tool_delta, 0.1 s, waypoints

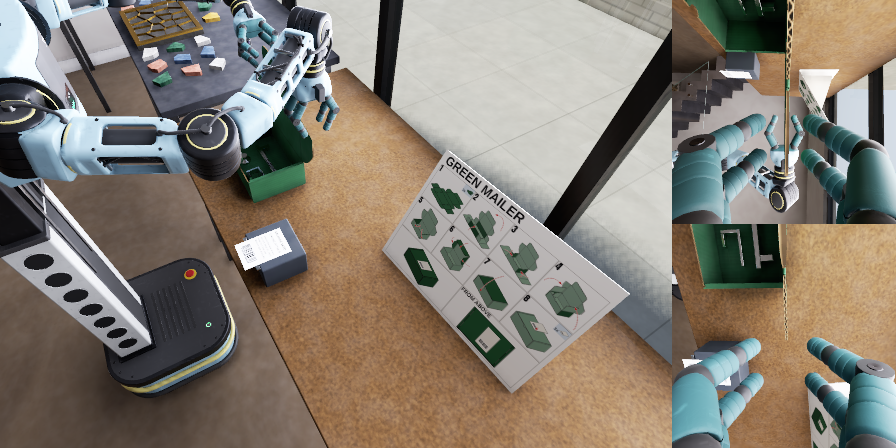R -59 591 751, -3 100 -2, 88 4 47, 40, tips 18 -28 131, 19 28 131, -19 28 131, -19 -28 131. L -196 566 1005, 41 42 -81, 88 3 47, 32, tips 18 24 131, 19 -24 131, -19 -24 131, -19 24 131. Base. Camera 1629, 0 79 61, 100 1 0

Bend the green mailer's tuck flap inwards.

R500499500500500500500i500500500m500501500r500500500 L500500500500500499494t500495500i500505500m500504500r500495500 B500500500
